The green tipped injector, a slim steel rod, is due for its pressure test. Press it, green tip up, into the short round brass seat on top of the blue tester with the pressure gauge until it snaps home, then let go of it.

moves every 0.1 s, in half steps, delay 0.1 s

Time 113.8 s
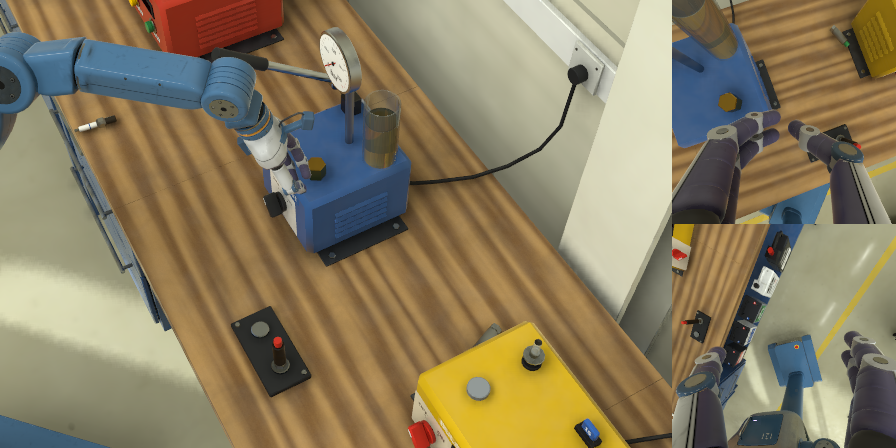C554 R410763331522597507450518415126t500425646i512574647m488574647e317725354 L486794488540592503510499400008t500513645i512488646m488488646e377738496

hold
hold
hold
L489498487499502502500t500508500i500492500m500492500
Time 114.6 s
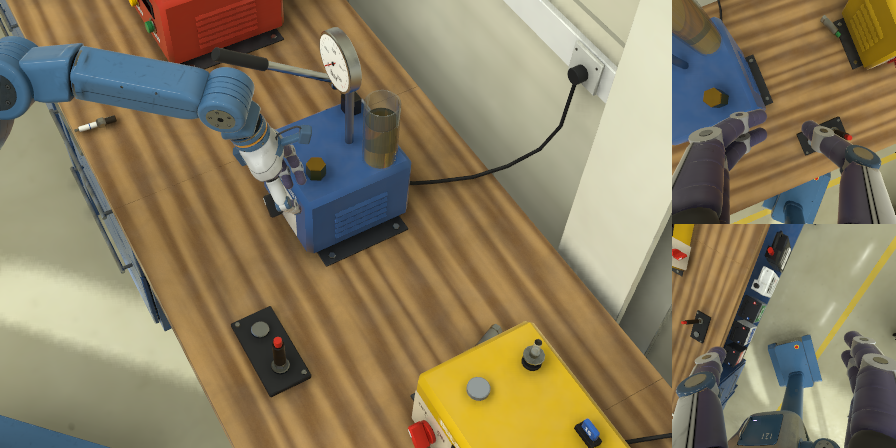C554 R410763331522597507450518415126t500425646i512574647m488574647e317725354 L484793479537593502504500400042t500530646i512471646m488471647e377737492

L466494397501520511500
L467496393501520513500
L466496395501520513500
L470496405499520512500
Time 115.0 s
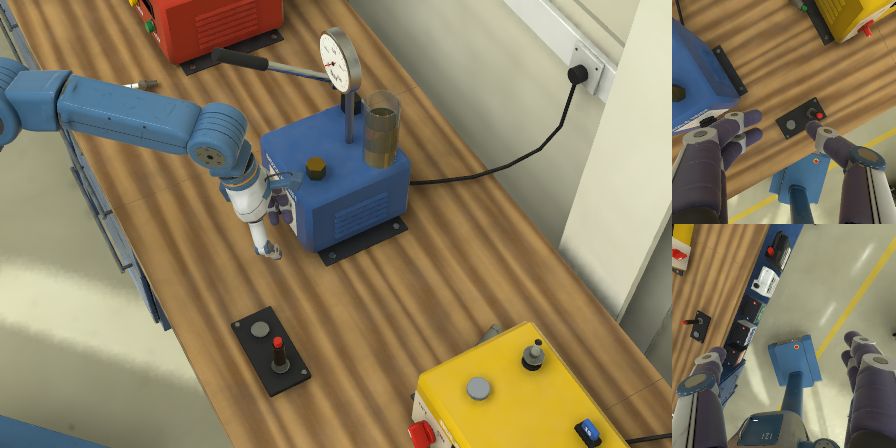C554 R410763331522597507450518415126t500425646i512574647m488574647e317725354 L478793457529596499490502400047t500533645i512468646m488468646e377735479

L473496418499518510500
L476498435498514508500
L480496451498510506500
L485498471499506504500
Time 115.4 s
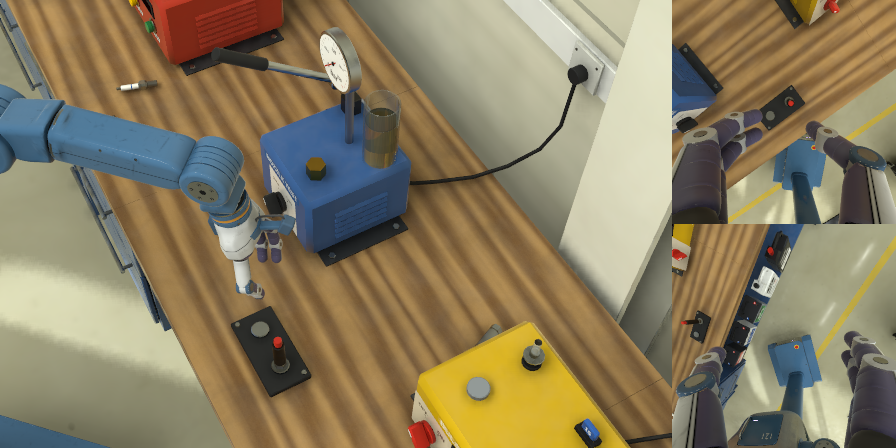C554 R410763331522597507450518415126t500425646i512574647m488574647e317725354 L473792441522597496479501402048t500533645i512468646m488468646e377735467

L490498485
hold
hold
hold
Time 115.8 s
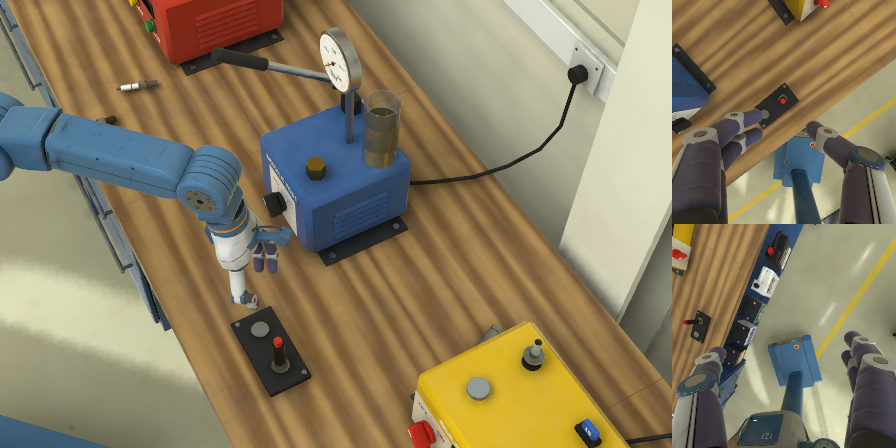C554 R410763331522597507450518415126t500425646i512574647m488574647e317725354 L472792437521598496477501403048t500533645i512468646m488468646e377736464

R494502500 L495502503
R494514500e551530489 L496514501e547552486
R496530501e551546489 L494530500e547570486
R498542501e551558489 L494544500e547580486
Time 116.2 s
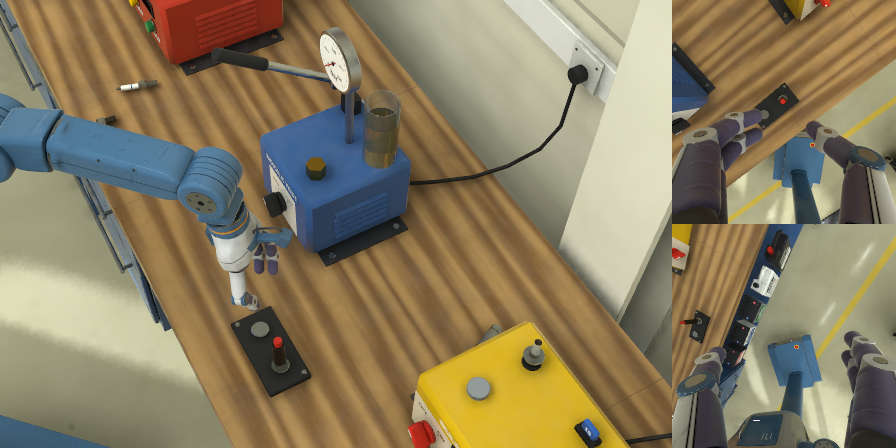C554 R410766331522597507450518415126t500425646i512574647m488574647e317725354 L472794438521598496477500403048t500533645i512468646m488468646e377737464

R498552501e549556488 L495552503e545580487
R496552501e547556488 L495552503e545580487
R496542501e549556488 L495542503e545578485
R493540502e548556490 L494540500e545578485
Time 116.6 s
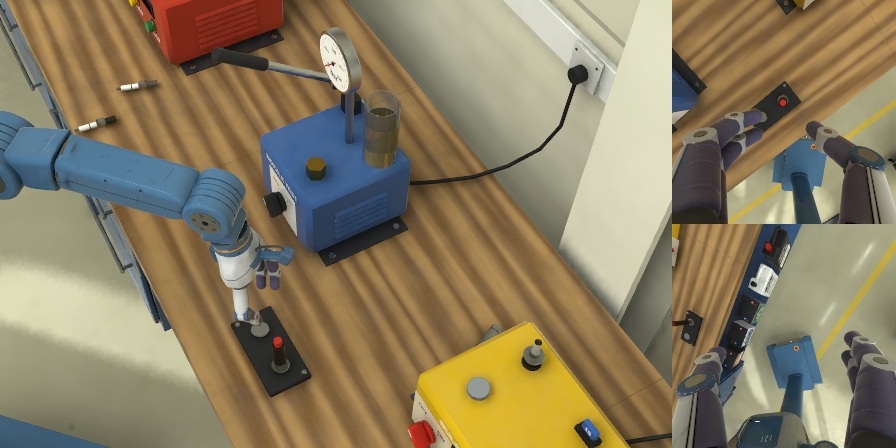C554 R410777331522597507450518415126t500425646i512574647m488574647e317737354 L472806438521598496477500403048t500533645i512468646m488468646e378748464

R493542502e548558490 L494542500e545580485
R496540501e549558488 L496542501e545580487
R496540501e549556488 L495540503e545578487
R496536501e549556488 L495536503e545578487
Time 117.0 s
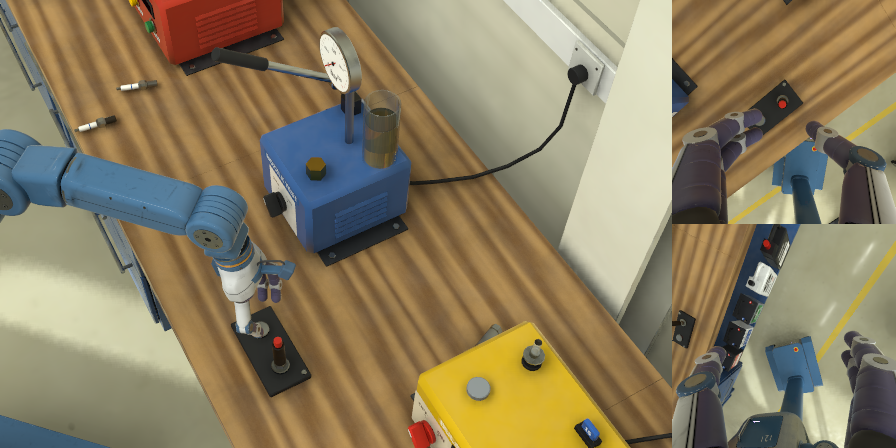C554 R410787331522597507450518415126t500425646i512574647m488574647e317746354 L472815437520598496477500403048t500533645i512468646m488468646e378758464

R496522501e551550489 L495522503e545572487
hold
hold
hold
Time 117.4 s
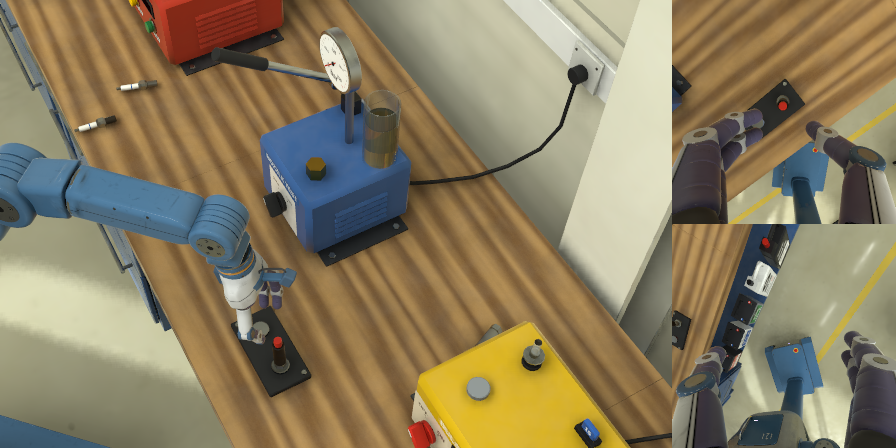C554 R410789331523597507450518415126t500425646i512574647m488574647e318751354 L473818438521598496477500403048t500533645i512468646m488468646e378763464

hold
hold
L496512501t500495500i500505500m500505500
L498528499
L502546499t500495500m500505500
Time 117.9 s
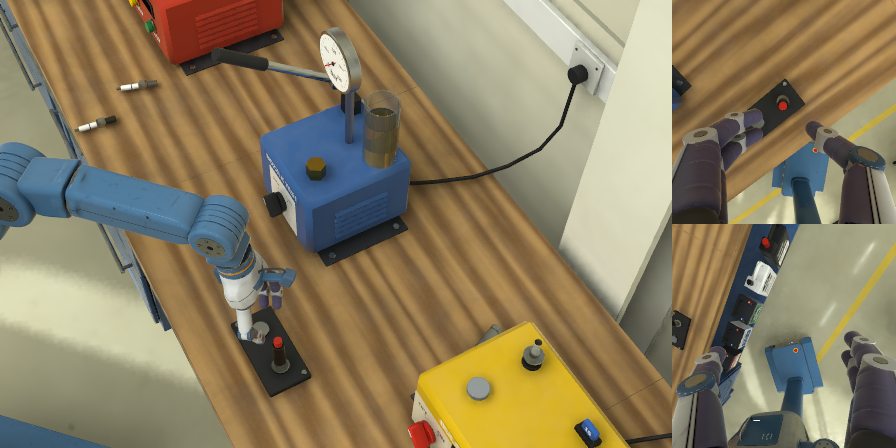C554 R410789331522597507450518415126t500425646i512574647m488574647e318751354 L472819438521598496477500403046t500532645i512469646m488469646e378763464

L507560498i500501500m500502500
L509564498t500491498i500507499m500507499
L507556498t500497499i500502500m500502500
L502544499500502500500t500492498i500507499m500507499
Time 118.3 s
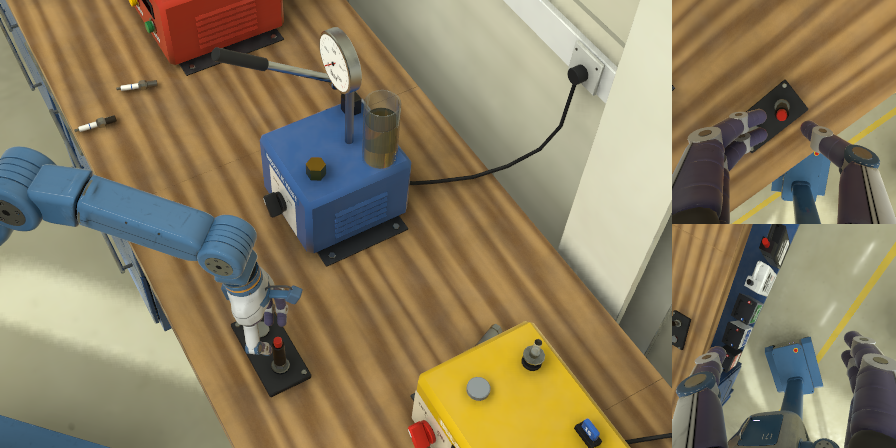C554 R410790331522597507450518415126t500425646i512574647m488574647e318751354 L475831437520598496477500403034t500526645i512474646m488475646e381765463

L500532500t500503501i500499501m500498501
L499520502
L498512501
hold
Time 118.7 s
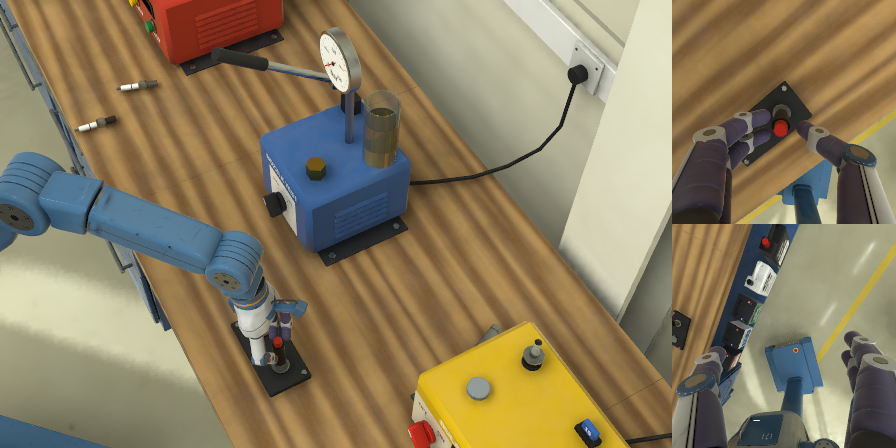C554 R410790331522597507450518415126t500425646i512574647m488574647e318751354 L476838437520598496476500403030t500524645i512476647m488476647e383767462

hold
hold
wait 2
Lt500489500i500512500m500513500
hold
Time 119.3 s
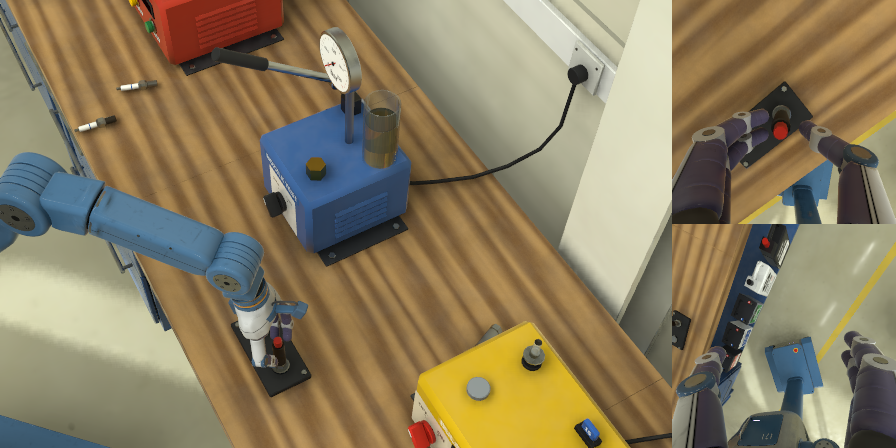C554 R410790331522597507450518415126t500425646i512574647m488574647e318751354 L476839436520598495476500403033t500526645i512475647m488475647e383767462

Lt500497499i500503499m500503499
Lt500490496i500509496m500508496
Lt500483493i500515495m500514495
Lt500477490i500519493m500519493
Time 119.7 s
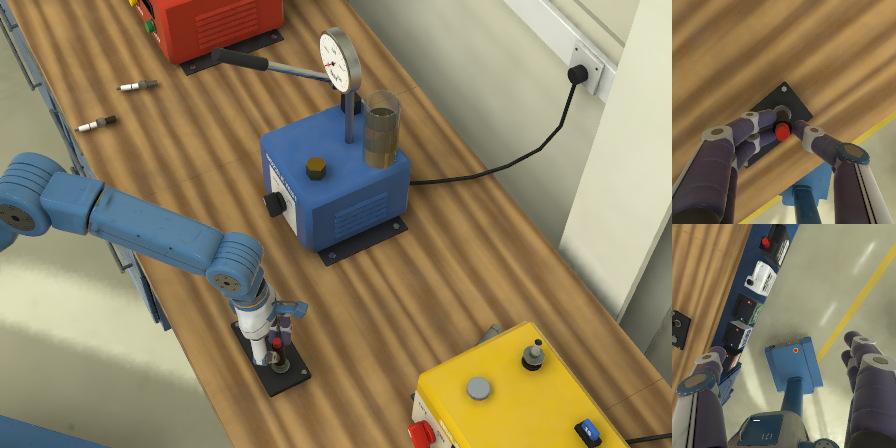C554 R410790331522597507450518415126t500425646i512574647m488574647e318751354 L476839436520598495476500403015t500516644i512484646m488485646e383767462

Lt500477488i500521491m500518492
Lt500478489i500519491m500517493
Lt500481491i500518493m500515494
Lt500482492i500517493m500514494
L496496501t500483492i500516493m500513494
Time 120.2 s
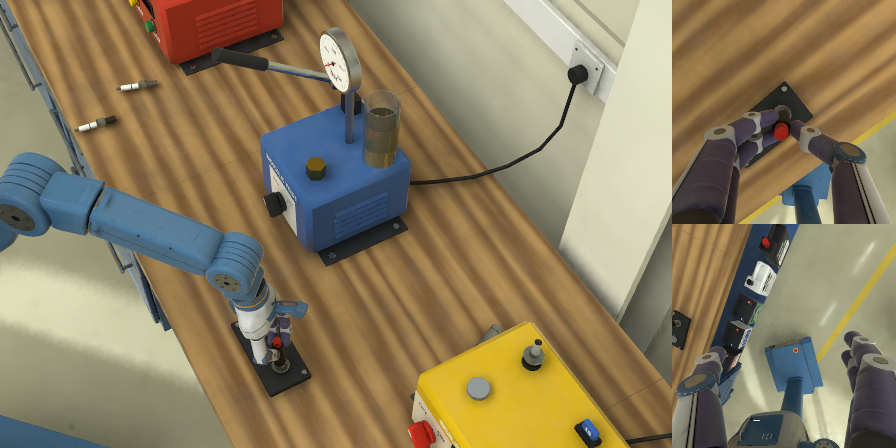C554 R410790331522597507450518415126t500425646i512574647m488574647e318751354 L476839436520598496476501403009t500513644i512486646m488488646e383767462

L496494501t500484493i500515494m500512495
L496492501t500485493
L496492501m500511496
L495490503t500485494i500514494
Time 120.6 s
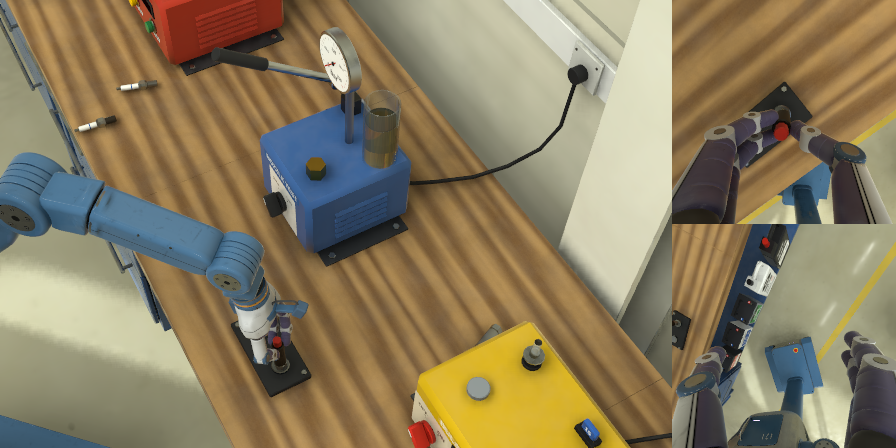C554 R410790331522597507450518415126t500425646i512574647m488574647e318751354 L476838436520598496476500403010t500514644i512486646m488488646e383767462

L495488503t500486494
hold
hold
Lt500487494i500513495m500509496
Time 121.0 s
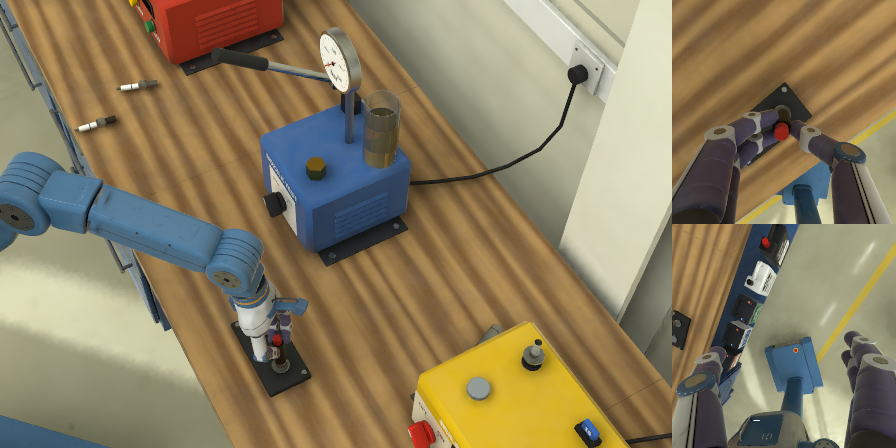C554 R410790331522597507450518415126t500425646i512574647m488574647e318751354 L476837436520598495476500403010t500514644i512486646m488488646e383766462

hold
hold
L494496500
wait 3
L495488503
L497480503
L503480503497500495500
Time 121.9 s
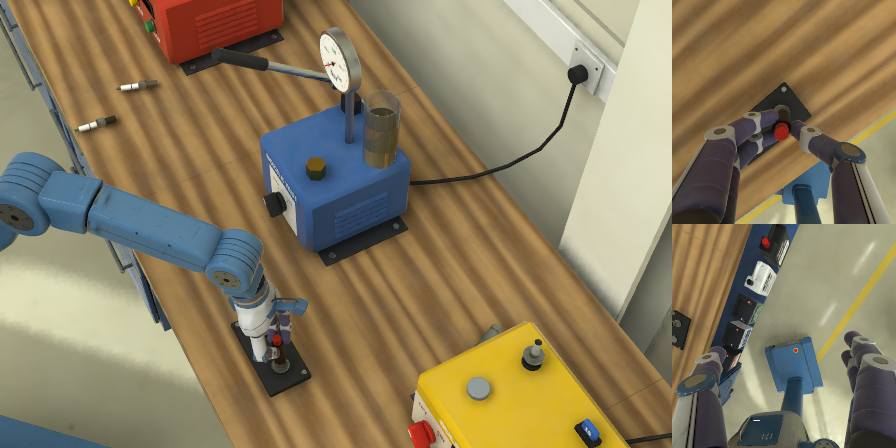C554 R410790331522597507450518415126t500425646i512574647m488574647e318751354 L476836436520598496476500403010t500514644i512486646m488488646e383766463

L511488505496500491500
L521492508495500488500
L527492507494500486500
L531490508493500481500
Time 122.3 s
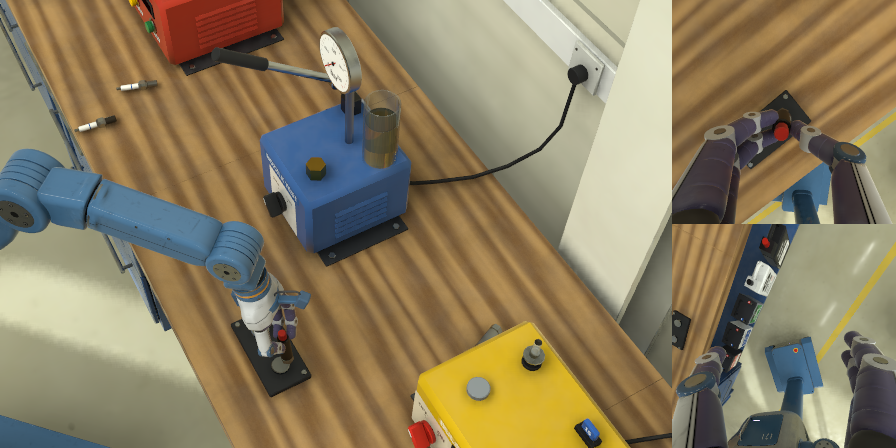C554 R410790331522597507450518415126t500425646i512574647m488574647e318751354 L479833437525597493476499403010t500514644i512486646m488488646e383766464

L533490509491500479500
L537490510492500477500
L541490509492498475500
L545492510491498473500
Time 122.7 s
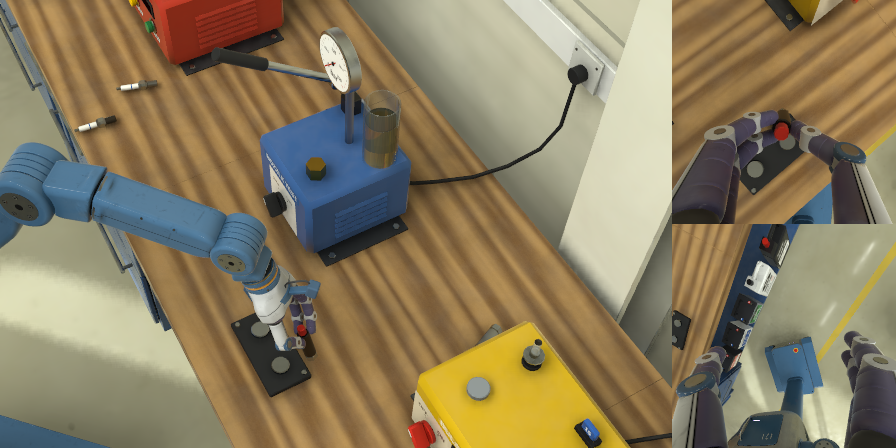C554 R410790331522597507450518415126t500425646i512574647m488574647e318751354 L488832438538592488476497403010t500514644i512486646m488488646e383766467

L547494511491498473500
L549494511491498471500
L551496512492498469500
L551500512492496469500
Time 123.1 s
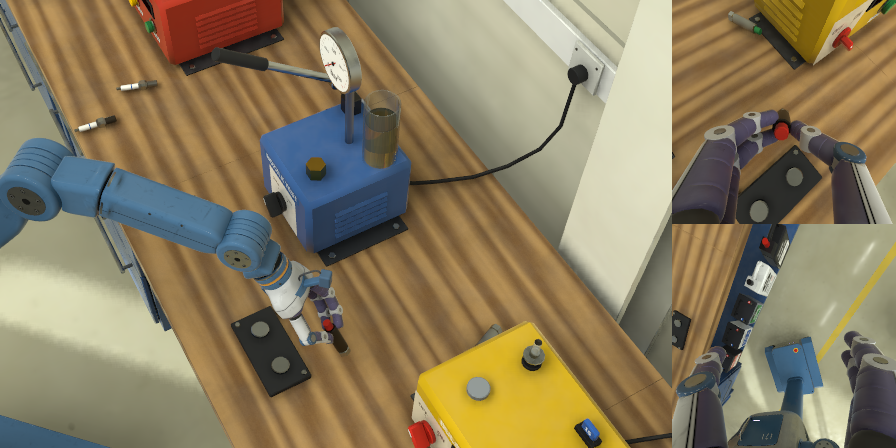C554 R410790331522597507450518415126t500425646i512574647m488574647e318751354 L501831440557580482476496403010t500514644i512486646m488488646e386768471

L553502512492496469500
L553506512494496469500
L553508512494496467500
L553512512494496467500
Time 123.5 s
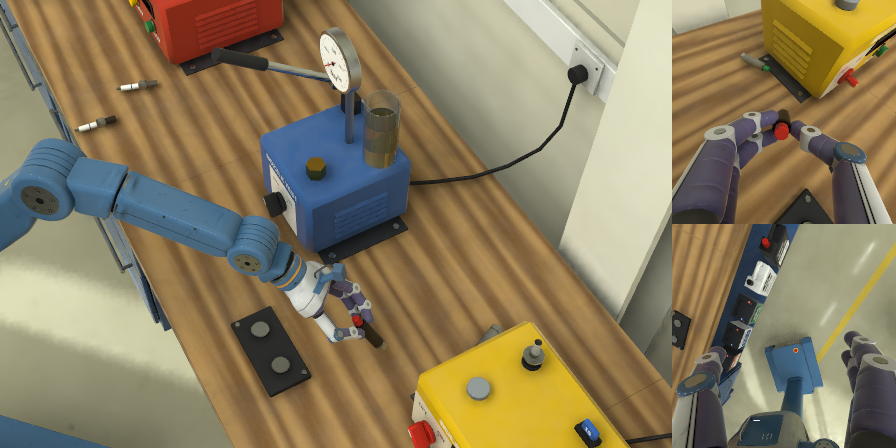C554 R410790331522597507450518415126t500425646i512574647m488574647e318751354 L512831442572567480478495403010t500514644i512486646m488488646e389771472

L551514512494494467500
L549516509494494469500
L547516509495494472500
L545516508497494472500
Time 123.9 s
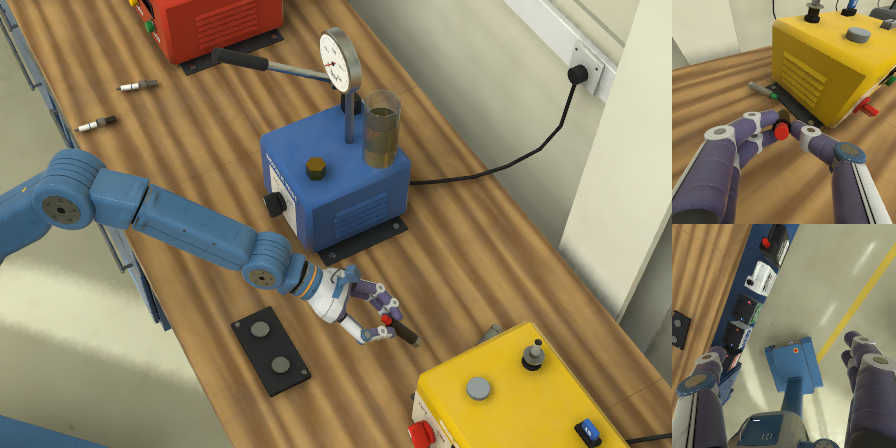C554 R410790331522597507450518415126t500425646i512574647m488574647e318751354 L524834444585549480480496402010t500514644i512486646m488488646e395777472

L542518507497494472500
L537518508497494474500
L535518510498494477500
L531514508500494477500
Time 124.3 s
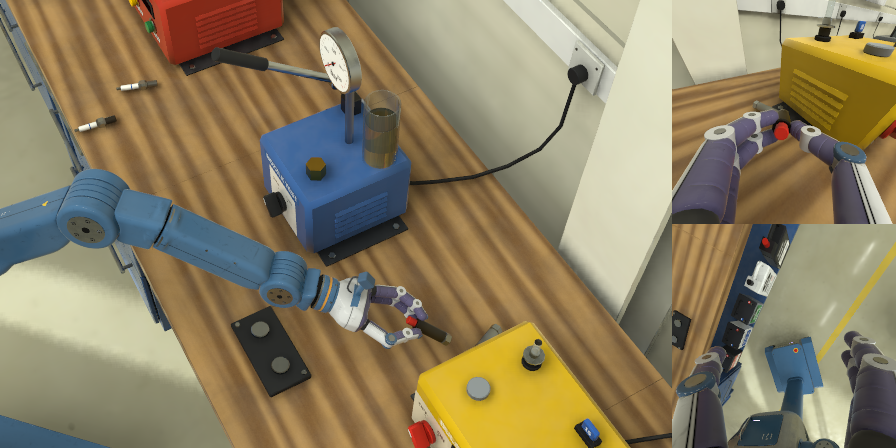C554 R410790331522597507450518415126t500425646i512574647m488574647e318751354 L535838446593532483483498401010t500514644i512486646m488488646e402787470

L527512507499496479500i500514494m500508497
L521510508498496483500
L514508508499496487500
L503504505
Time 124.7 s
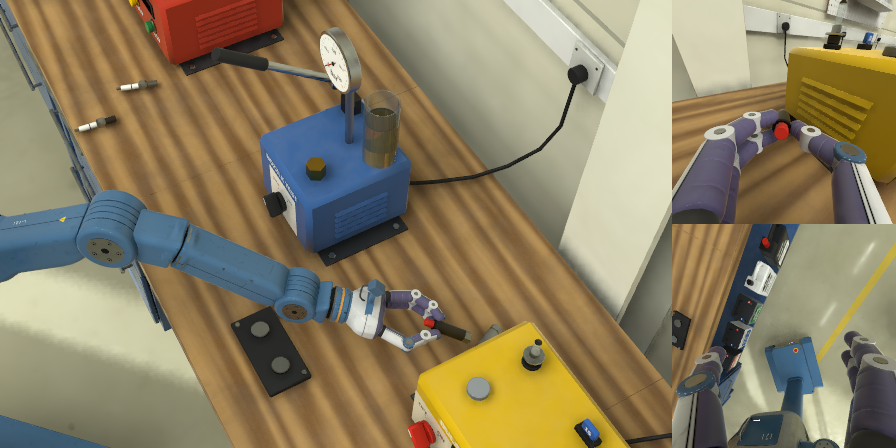C554 R410790331522597507450518415126t500425646i512574647m488574647e318751354 L543841447597519486486499401010t500514644i512486646m488488646e408798469

L495498505
hold
hold
hold
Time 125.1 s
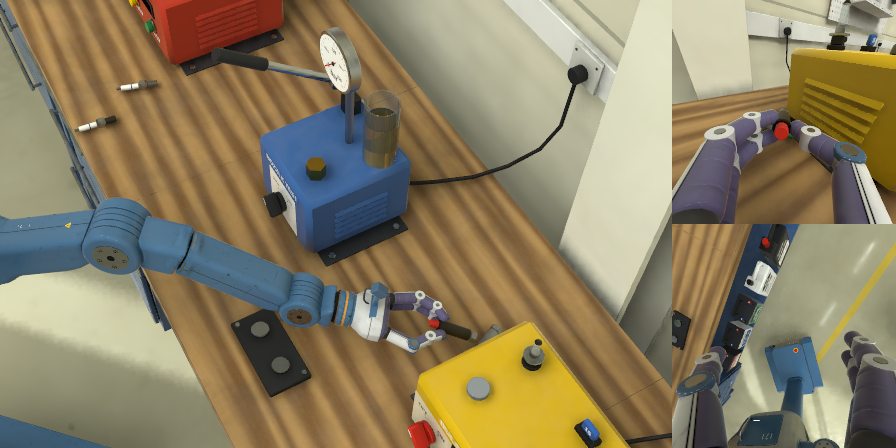C554 R410790331522597507450518415126t500425646i512574647m488574647e318751354 L544842447598516487487500401010t500514644i512486646m488488646e409801468

L506508502500500494500
L515524500500500492500
L513536499
L504530501
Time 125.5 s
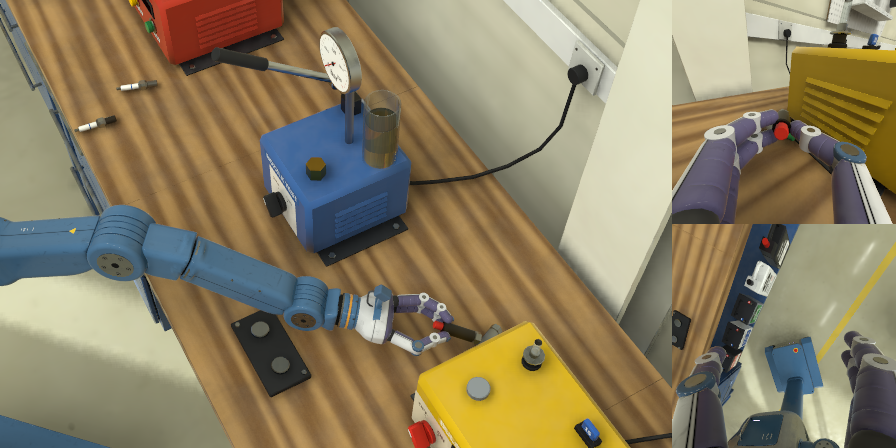C554 R410789331522597507451518415126t500425646i512574647m488574647e318751354 L547844447598514487487500401010t500514644i512486646m488488646e411807467

L493524502
L482522503
L478520504
L479516507
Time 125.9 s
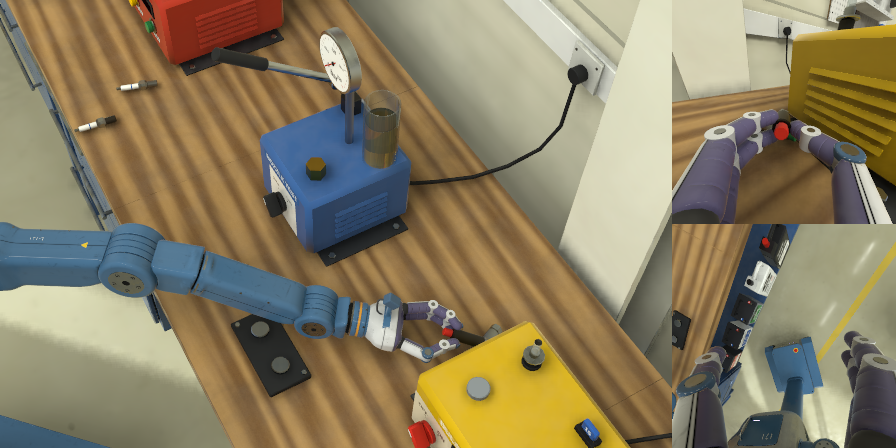C554 R410790331522597507450518415126t500425646i512574647m488574647e318751354 L550848446598512487487500401010t500514644i512486646m488488646e412815466

hold
L478512506
L475512508
L472510511
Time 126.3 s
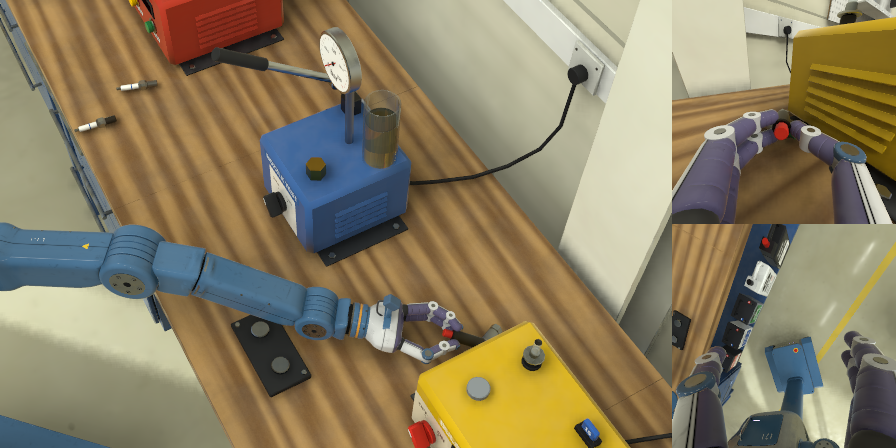C554 R410790331522597507450518415126t500425646i512574647m488574647e318751354 L550849447598512487487500401010t500514644i512486646m488488646e413816466

L469506516
L465498522
L462490525500500500500
L460486526500500500500
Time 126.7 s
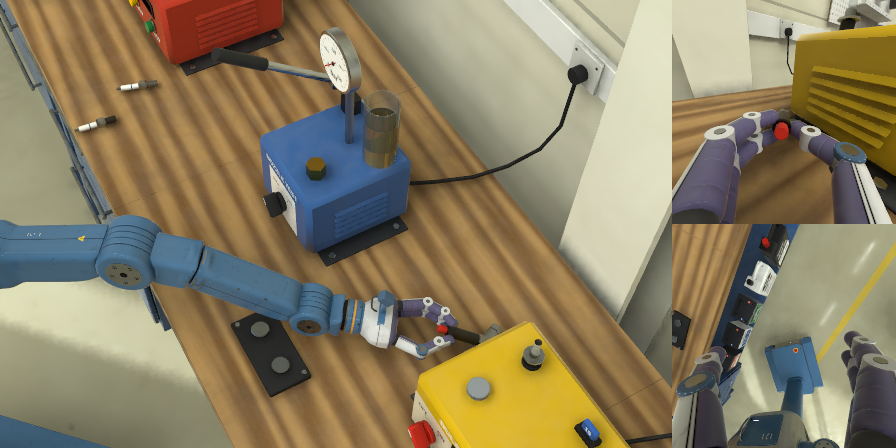C554 R410790331522597507450518415126t500425646i512574647m488574647e318751354 L547848450599511487487500401010t500514644i512486646m488488646e411807469

L465482523
L474476520
L484480512
hold
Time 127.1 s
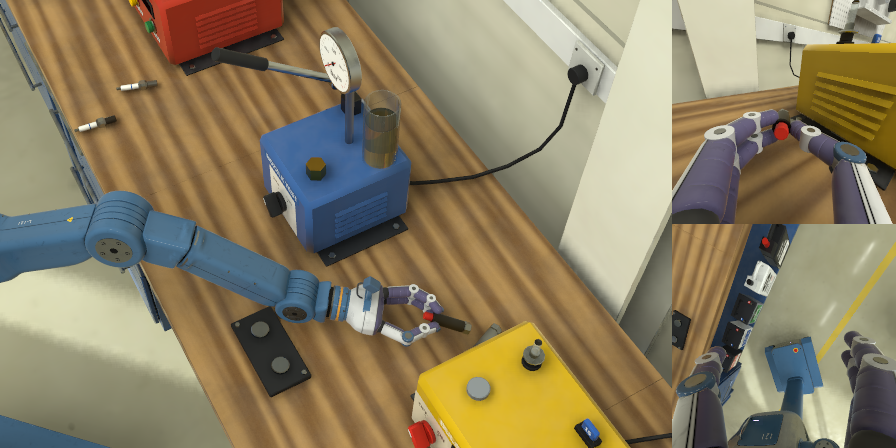C554 R410790331522597507450518415126t500425646i512574647m488574647e318751354 L542845453599511487487500401010t500514644i512486646m488488646e409800472

hold
hold
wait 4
L494496500
hold
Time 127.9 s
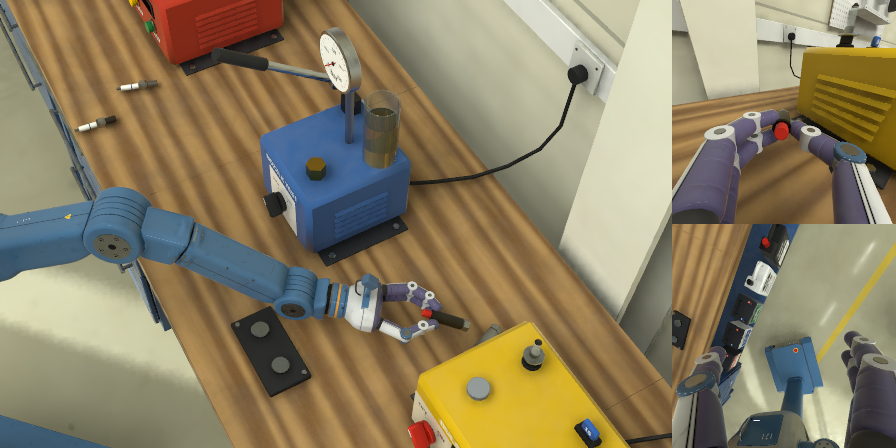C554 R410790331522597507450518415126t500425646i512574647m488574647e318751354 L542844454598512487487500401010t500514644i512486646m488488646e408799472

hold
hold
L515496483
L532506467501500502500
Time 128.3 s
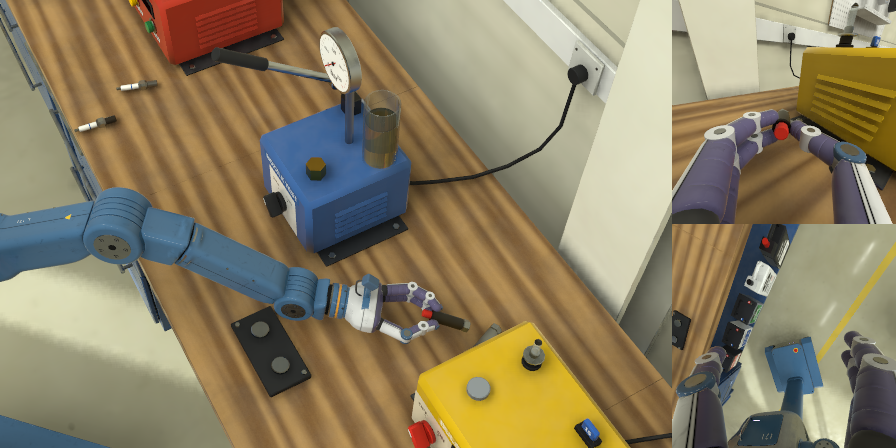C554 R410790331522597507450518415126t500425646i512574647m488574647e318751354 L542844453598512487487500401010t500514644i512486646m488488646e408799472

L526522466501500504500
L510524478
L496516493
L484520500
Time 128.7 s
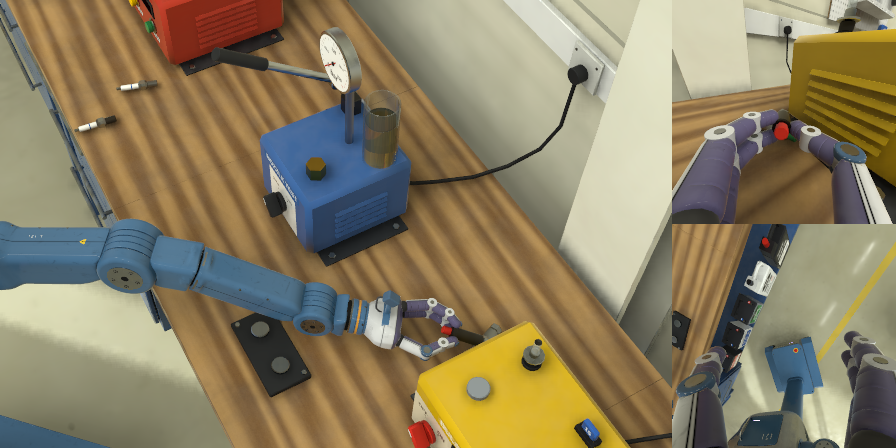C554 R410790331522597507450518415126t500425646i512574647m488574647e318751354 L550847447598513487487500401010t500514644i512486646m488488646e412813467

L476520504
R496500501 L476518504
hold
L478514506
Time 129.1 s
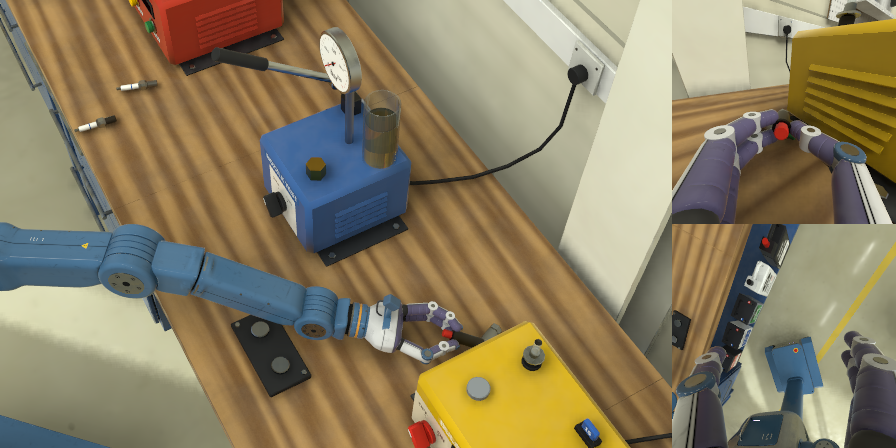C554 R410790331522597507450518415126t500425646i512574647m488574647e318751354 L550849446598512487487500401010t500514644i512486646m488488646e413816466

hold
hold
hold
L478510504i500515493m500507498
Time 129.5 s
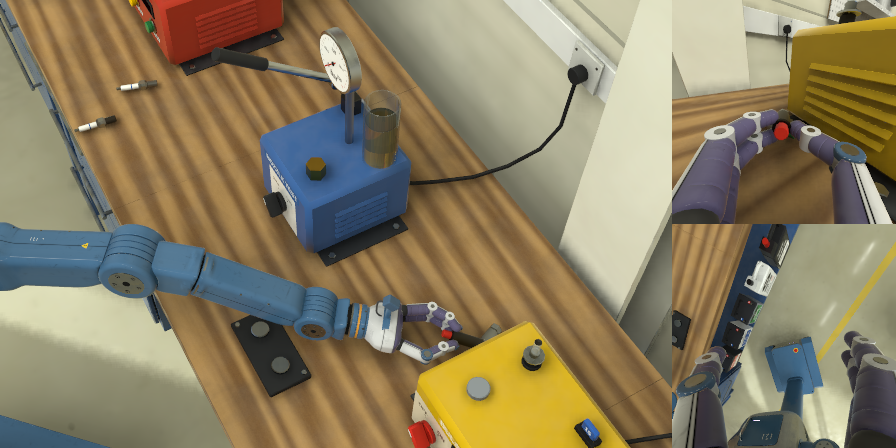C554 R410790331522597507450518415126t500425646i512574647m488574647e318751354 L550849446598512487487500401010t500514644i512486646m488488646e412816466

hold
hold
L479514507
L479516507
